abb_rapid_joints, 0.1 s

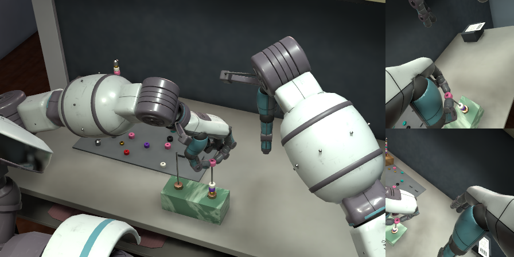R joints 97 78 -22 125 -99 97 -140, 590 -403 306, 0 0 -100, 100 0 0, 119, tips 21 -14 152, 30 130 154, 6 130 155. L joints 116 7 -70 113 54 -91 56, 595 -266 160, 1 -2 -100, -77 64 -2, 3, tips 25 -41 133, 27 -75 135, 9 -55 81. Torso joints 271. Base. Camera -406 -519 1071, 76 22 -61, 26 -96 -3
T_ROB_R: MoveAbsJ [96.7,77.8,-22.5,125.4,-98.6,97.4,-140.4], vmax, fine, tool0;
T_ROB_R: g_MoveTo 119.0;
T_ROB_R: Set_thumb [21.3,-13.6,151.9];
T_ROB_R: Set_index [29.9,129.6,153.6];
T_ROB_R: Set_middle [5.8,130.3,154.5];
T_ROB_L: MoveAbsJ [116.3,7.4,-70.2,112.5,54.0,-90.7,56.4], vmax, fine, tool0;
T_ROB_L: g_MoveTo 3.3;
T_ROB_L: Set_thumb [24.5,-41.1,132.8];
T_ROB_L: Set_index [26.6,-74.7,135.0];
T_ROB_L: Set_middle [9.0,-54.9,81.1];
Set_torso [270.8];
Set_base [0.0,0.0,0.0];

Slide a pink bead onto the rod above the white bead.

T_ROB_R: Set_thumb [21.2,-13.5,151.9];
T_ROB_R: Set_index [30.0,129.5,153.6];
T_ROB_L: MoveAbsJ [114.6,7.8,-71.6,113.0,52.0,-89.7,56.5], vmax, fine, tool0;
T_ROB_L: g_MoveTo 0.6;
T_ROB_L: Set_thumb [24.0,-43.8,131.9];
T_ROB_L: Set_index [27.6,-72.0,133.8];
T_ROB_L: Set_middle [8.9,-54.9,80.9];
